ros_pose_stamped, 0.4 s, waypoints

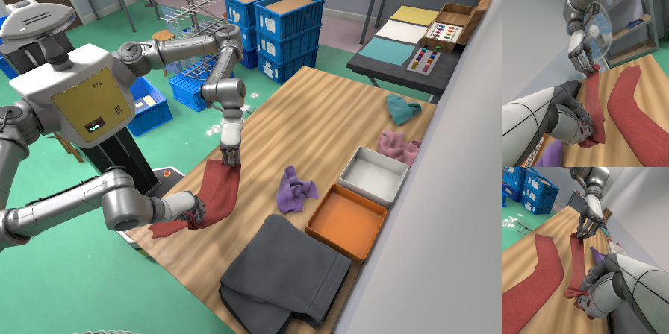R 682 -97 927, 2 6 -100, 25 97 6, 4, tips 17 43 132, 24 62 135, 6 64 134, -11 60 132. L 643 142 927, 4 -6 -100, -54 84 -8, 0, tips 18 -49 133, 25 -62 136, 6 -59 136, -11 -54 131. Base. Camera 1083 -253 1601, -42 47 -78, 80 60 -7
right_pose: {position: {x: 0.6824, y: -0.0975, z: 0.9268}, orientation: {x: 0.127, y: 0.992, z: 0.029, w: 0.005}}
right_gripper: {position: 0.0038}
right_thumb: {thumb_x: 0.0175, thumb_y: 0.0431, thumb_z: 0.1321}
right_index: {index_x: 0.0243, index_y: 0.0621, index_z: 0.1348}
right_middle: {middle_x: 0.0064, middle_y: 0.0640, middle_z: 0.1344}
right_ring: {ring_x: -0.0113, ring_y: 0.0597, ring_z: 0.1317}
left_pose: {position: {x: 0.6426, y: 0.1416, z: 0.9271}, orientation: {x: -0.283, y: 0.958, z: -0.036, w: 0.012}}
left_gripper: {position: 0.0000}
left_thumb: {thumb_x: 0.0183, thumb_y: -0.0486, thumb_z: 0.1330}
left_index: {index_x: 0.0251, index_y: -0.0622, index_z: 0.1363}
left_middle: {middle_x: 0.0058, middle_y: -0.0593, middle_z: 0.1355}
left_ring: {ring_x: -0.0114, ring_y: -0.0542, ring_z: 0.1314}
base: {forward: 0.0000, left: 0.0000, turn_left: 0.000}

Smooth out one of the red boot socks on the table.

right_pose: {position: {x: 0.6730, y: -0.0977, z: 0.9202}, orientation: {x: 0.126, y: 0.992, z: 0.029, w: 0.004}}
right_gripper: {position: 0.0000}
right_thumb: {thumb_x: 0.0175, thumb_y: 0.0535, thumb_z: 0.1282}
right_index: {index_x: 0.0233, index_y: 0.0548, index_z: 0.1324}
right_middle: {middle_x: 0.0063, middle_y: 0.0608, middle_z: 0.1332}
right_ring: {ring_x: -0.0113, ring_y: 0.0596, ring_z: 0.1308}
left_pose: {position: {x: 0.6329, y: 0.1423, z: 0.9200}, orientation: {x: -0.283, y: 0.958, z: -0.036, w: 0.011}}
left_thumb: {thumb_x: 0.0193, thumb_y: -0.0616, thumb_z: 0.1270}
left_index: {index_x: 0.0229, index_y: -0.0504, index_z: 0.1320}
left_middle: {middle_x: 0.0058, middle_y: -0.0544, middle_z: 0.1332}
left_ring: {ring_x: -0.0114, ring_y: -0.0541, ring_z: 0.1314}
base: {forward: 0.0002, left: 0.0000, turn_left: 0.000}
